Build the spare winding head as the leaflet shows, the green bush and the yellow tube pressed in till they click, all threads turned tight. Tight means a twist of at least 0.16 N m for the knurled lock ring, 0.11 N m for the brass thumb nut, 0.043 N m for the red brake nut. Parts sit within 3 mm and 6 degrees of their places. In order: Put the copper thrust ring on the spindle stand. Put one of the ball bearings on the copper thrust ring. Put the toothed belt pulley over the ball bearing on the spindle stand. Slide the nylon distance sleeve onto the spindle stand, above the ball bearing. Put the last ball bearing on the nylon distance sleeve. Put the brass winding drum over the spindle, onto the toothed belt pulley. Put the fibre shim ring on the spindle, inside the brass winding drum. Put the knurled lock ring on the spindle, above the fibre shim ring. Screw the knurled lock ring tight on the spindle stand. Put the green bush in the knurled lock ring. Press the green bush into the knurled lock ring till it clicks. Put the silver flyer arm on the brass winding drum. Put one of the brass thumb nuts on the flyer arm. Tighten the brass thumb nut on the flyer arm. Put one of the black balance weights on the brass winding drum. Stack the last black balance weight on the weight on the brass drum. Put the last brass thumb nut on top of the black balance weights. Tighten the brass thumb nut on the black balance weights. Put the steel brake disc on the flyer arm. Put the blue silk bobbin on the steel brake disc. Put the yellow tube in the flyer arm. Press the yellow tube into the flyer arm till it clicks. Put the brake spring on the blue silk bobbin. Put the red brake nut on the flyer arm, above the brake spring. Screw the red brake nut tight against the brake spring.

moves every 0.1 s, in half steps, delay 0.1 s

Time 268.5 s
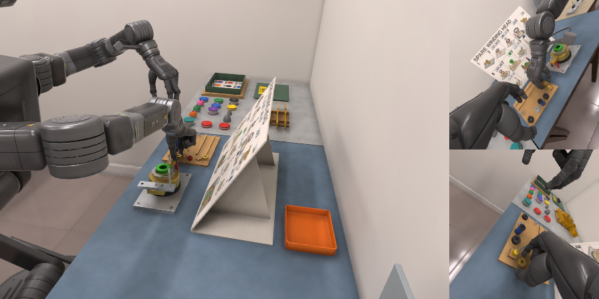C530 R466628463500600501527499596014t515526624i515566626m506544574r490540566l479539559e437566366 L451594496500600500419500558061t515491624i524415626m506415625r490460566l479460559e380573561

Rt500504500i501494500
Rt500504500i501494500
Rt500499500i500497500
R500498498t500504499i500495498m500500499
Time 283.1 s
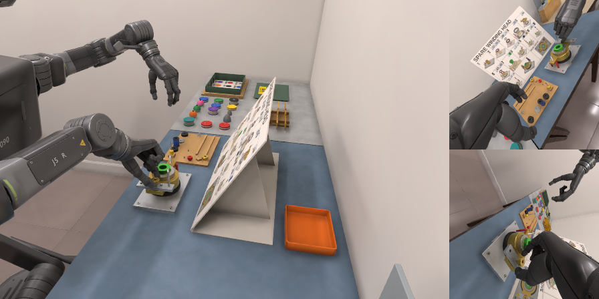C530 R458613409549587502498499600015t515526625i515568625m506544574r490540566l479539559e411566311 L451594496500600500418500558061t515491624i524415626m506415625r490460566l479460559e380573561

R501498494500434500500
R499498496500434500500
R499498496502432500500
R499498496502434500500
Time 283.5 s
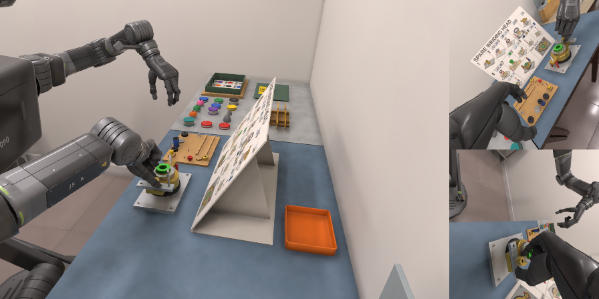C530 R459613408543587524454499589015t515526625i515568625m506544574r490540566l479539559e411570311 L451594496500600500418500558061t515491624i524415626m506415625r490460566l479460559e380573561

R499498496502438500500t500502500e533516533
R499498496500450498500t500506499i500495499r500500499
R500498498500466498500t500502500i500498500r499500500
R498498498500484500500t500503500i500498500
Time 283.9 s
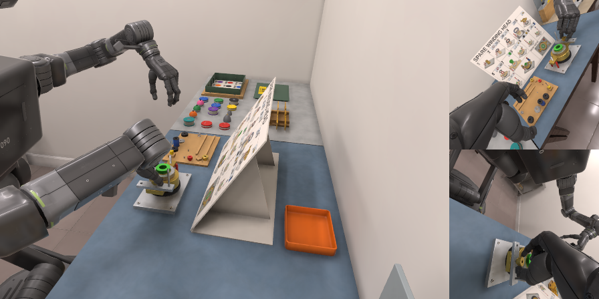C530 R459613408531587540423498564010t515529624i515566625m506544574r490540566l479539559e416575316 L451594496500600500419500558061t515491624i524415626m506415625r490460566l479460559e380573561

R498498498t501507498i501494499m500500498r500500498l500501499
Rt501513496i502489497m500500497r500500497l501500497
Rt499499500i499501500m500500501r500500501l501500501
Rt499497501i499503501m500500502r500500502
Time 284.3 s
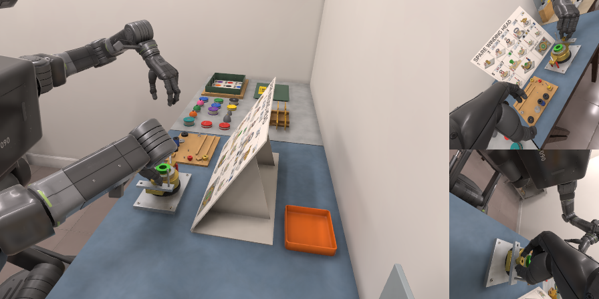C530 R459613408529587541420498561007t516532624i516562625m506544572r490540564l479539557e417575318 L451594496500600500419500558061t515491624i524415626m506415625r490460566l479460559e380573561

Rt500501500i499500500l500500502
Rt501508498i501493498m500500499r500500498l500501499
Rt501514496i502487496m500500497r500500497l501500497
R498500500500502500500t501514496i502488497m500500497r500500497l501500497
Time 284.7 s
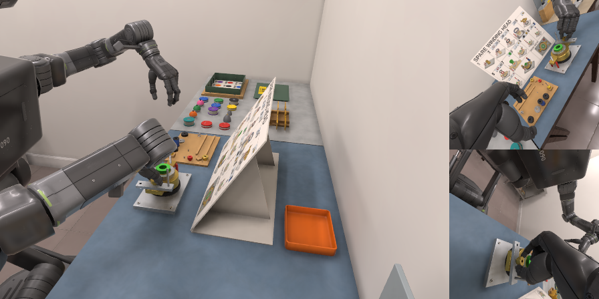C530 R458613408529587541420498561007t515531624i515563624m506544573r490540565l479539559e417575318 L451594496500600500418500558061t515491624i524415626m506415625r490460566l479460559e380573561

R498498500500506500500t501512496i502490497m500500497r500500497l501500497
R496498499500520500500t501507498i501495499m500500497r500500497
R494498501500536500500t500506499i500496499m500500497r500500497l500500498
R494498501500548498500t501505499i500497499m500500497r500500497l500500498
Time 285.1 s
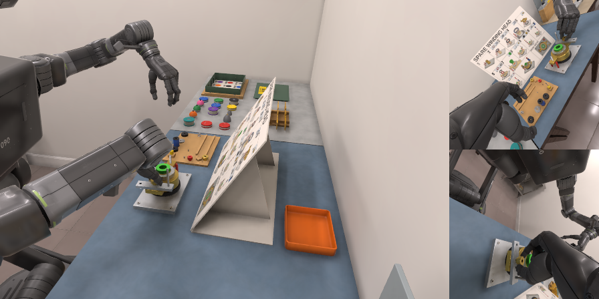C530 R459613408532587538427498568006t515532624i516562625m507544569r490540561l479539555e417575317 L451594496500600500419500558061t515491624i524415626m506415625r490460566l479460559e380573561

R494498503500554498500t501507498i500496499m500500497r500501498l500501498e473476473
R496498503500556500500t502508498i500495499m500500497r500501498
R496498503500558500500t502509498i501494499m500500497r500501498l500501498
R496498503500558500500i501493498m500501498
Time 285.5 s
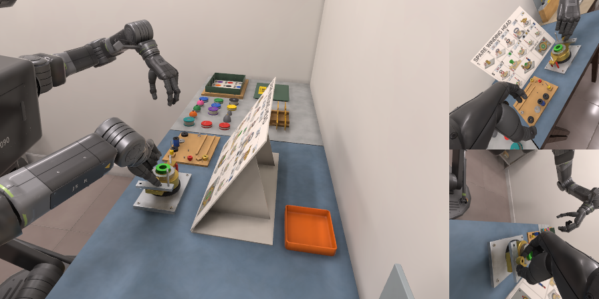C530 R459613408544587522457499590006t514532624i515562625m507544565r490541558l479540553e411571311 L451594496500600500418500558061t515491624i524415626m506415625r490460566l479460559e380573561

R494498503500556500500t502510497i501492497m500501498r500501499l500501499
R497498505500556500500t502511497i501491497r500501499l500501499
R497498505500556500500t503512496i502490497e510476510
R497498505502558500500t503514496i501489497r499501499
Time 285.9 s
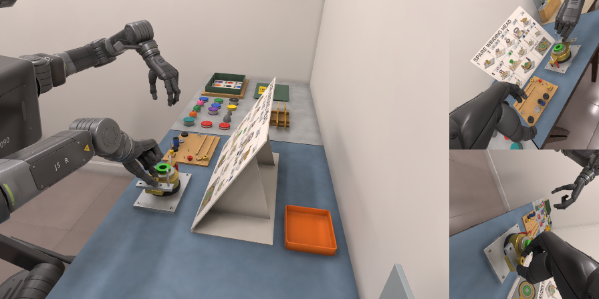C530 R458613409550587503496499600006t514532624i516561624m507545563r490542557l478541551e410565311 L451594496500600500419500558061t515491624i524415626m506415625r490460566l479460559e380573561

R497498505502558500500i502489497
R499498506500558500500r500501499
R501498506500558500500t504514496
R501498504500558500500e542492553
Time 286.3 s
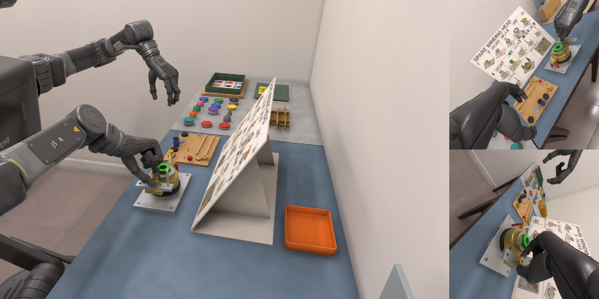C530 R458613409547587484535499593006t514532624i516560625m507545563r490543556l478542551e415564316 L451594496500600500419500558061t515491624i524415626m506415625r490460566l479460559e380573561

R501498504500560500500
R503498504500558500500
R503498504500558500500
R503498504498558500500
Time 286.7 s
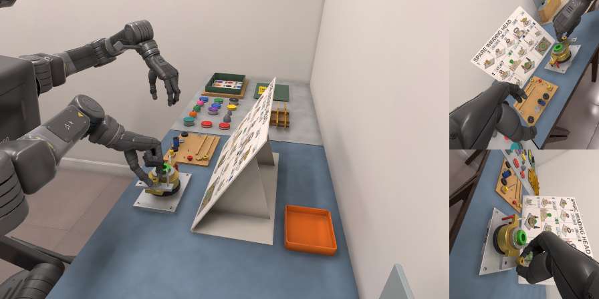C530 R459613409537587467569498572006t515532624i516560625m507545563r490543556l478542551e423562327 L451594496500600500419500558061t515491624i524415626m506415625r490460566l479460559e380573561

R503498504498558500500e537490577
R502498502498552500500
R500498502498540500500t503510497i500494498
R500498500498524500500t501502500i500499500
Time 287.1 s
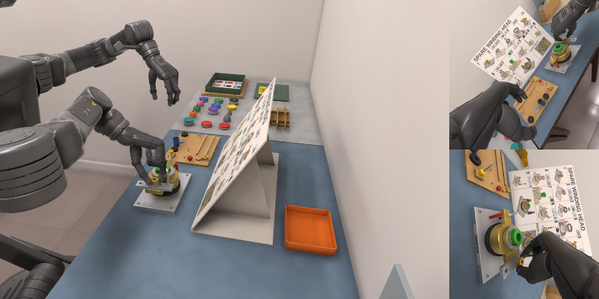C530 R459613409522587456591498542006t514532624i516560625m507545563r490543556l478542551e430561340 L451594496500600500419500558061t515491624i524415626m506415625r490460566l479460559e380573561

Rt500499500i500501500
Rt500499500i500502500
R498498498500502500500t501499500i500502500
Rt501498500i500503500
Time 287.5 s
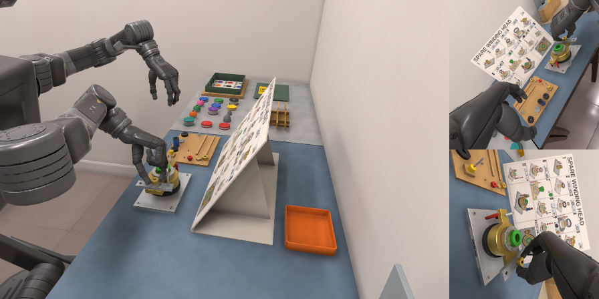C530 R459613409519587454594498535009t514529625i516562625m507545563r490543556l478542551e432561344 L451594496500600500418500558061t515491624i524415626m506415625r490460566l479460559e380573561

Rt500497500i500502500
Rt500497500m500500501r500500501l500500501
Ri500502500m500499505r500500503l500499504
Rm500499506r500497505l500499503
R497498496500488500500t501500500i499502501m500500506r500498506l501498505
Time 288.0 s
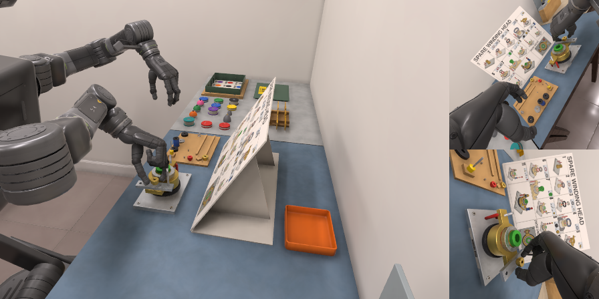C530 R459613409519587454594498535014t514526625i516565625m507544566r490542558l478541553e432561344 L451594496500600500418500558061t515491624i524415626m506415625r490460566l479460559e380573561

R495498497500474500500m500500506r500500504l500500503
R495498495500458500500i499501500m499500505r500500504l500500503
R495498495500444500500r500500502
R495498493500436500500m500500502r500500502e461504420
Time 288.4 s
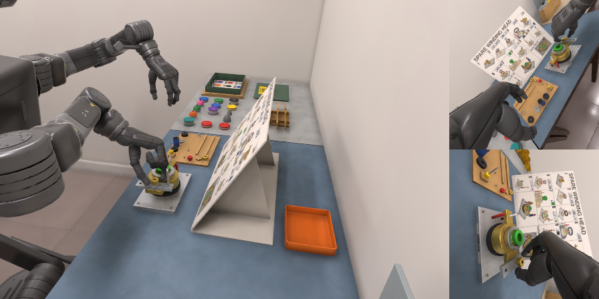C530 R459613409528587459584499554015t515526625i515567625m506544573r490541564l478540557e430562339 L451594496500600500419500558061t515491624i524415626m506415625r490460566l479460559e380573561

R493498493500434500500m500500501r500500502l501499502e454504419
R493498493502434500500l501500501e449504424
R495498495502436500500l501500501e450508430
R497500492500436502500l500500501
